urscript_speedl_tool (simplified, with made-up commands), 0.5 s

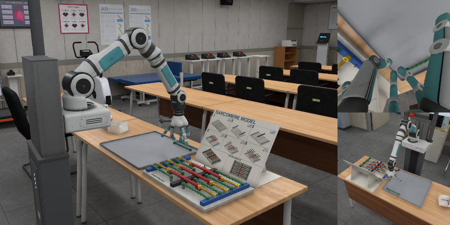R 54 600 1753, 2 100 -3, 81 0 59, 21, tips 0 -19 147, 112 -37 129, 10 14 146, -11 15 146, -113 -37 129. Base. Camera 1404, 0 24 97, 100 1 0

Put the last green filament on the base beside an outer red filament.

speedl(in_tool([0.160, 0.137, 0.031, 0.00, -0.03, 0.00]), a=5)
rq_move(222)
set_thumb([0.000, 0.000, 0.000])
set_index([0.000, 0.000, 0.000])
set_middle([0.000, 0.000, 0.000])
set_ring([0.000, 0.000, 0.000])
set_little([0.000, 0.000, 0.000])
set_base([0.000, 0.000, 0.000])
